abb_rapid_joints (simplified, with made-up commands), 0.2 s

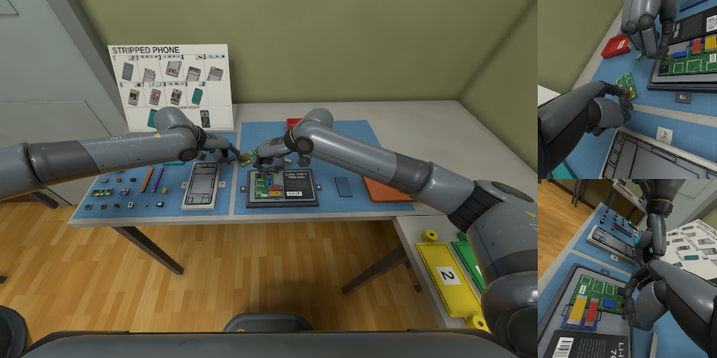R joints 50 46 -55 107 76 -54 -11, 548 2 845, 0 8 -100, 31 95 7, 0, tips 16 40 106, 24 50 108, 6 45 65, -13 42 58. L joints 63 69 -77 111 71 -41 18, 585 150 833, -5 4 -100, -73 68 7, 0, tips 35 -77 95, 30 -110 121, 6 -40 65, -13 -38 59. Torso joints 589. Base. Head 0 52. Camera 125 -1 1338, 62 0 -78, -1 -100 0
T_ROB_R: MoveAbsJ [50.1,46.4,-55.3,106.8,76.1,-53.9,-11.2], v10, fine, tool0;
T_ROB_R: g_MoveTo 0.0;
T_ROB_R: Set_thumb [16.5,40.4,106.3];
T_ROB_R: Set_index [24.2,50.0,107.7];
T_ROB_R: Set_middle [5.6,44.7,64.9];
T_ROB_R: Set_ring [-13.5,42.2,58.0];
T_ROB_L: MoveAbsJ [63.4,69.2,-77.3,110.7,71.5,-41.1,18.3], v10, fine, tool0;
T_ROB_L: g_MoveTo 0.0;
T_ROB_L: Set_thumb [35.2,-77.2,94.8];
T_ROB_L: Set_index [29.5,-110.2,120.9];
T_ROB_L: Set_middle [5.6,-40.2,64.8];
T_ROB_L: Set_ring [-13.0,-37.6,59.1];
Set_torso [589.2];
Set_base [0.0,0.0,0.0];
Set_head [-0.3,51.6];

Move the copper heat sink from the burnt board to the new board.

T_ROB_R: MoveAbsJ [51.7,43.4,-56.3,103.3,68.5,-53.4,-0.8], v150, fine, tool0;
T_ROB_R: g_MoveTo 9.5;
T_ROB_R: Set_thumb [17.0,27.2,108.8];
T_ROB_R: Set_index [25.8,64.8,109.2];
T_ROB_R: Set_middle [5.6,43.8,74.1];
T_ROB_R: Set_ring [-13.5,39.7,65.1];
T_ROB_L: MoveAbsJ [63.3,69.2,-77.4,110.7,71.4,-41.0,18.4], v10, fine, tool0;
T_ROB_L: Set_thumb [35.7,-77.2,94.8];
T_ROB_L: Set_index [29.4,-109.8,120.8];
T_ROB_L: Set_middle [5.6,-39.9,65.4];
T_ROB_L: Set_ring [-12.8,-37.5,59.6];
Set_head [-0.3,51.4];
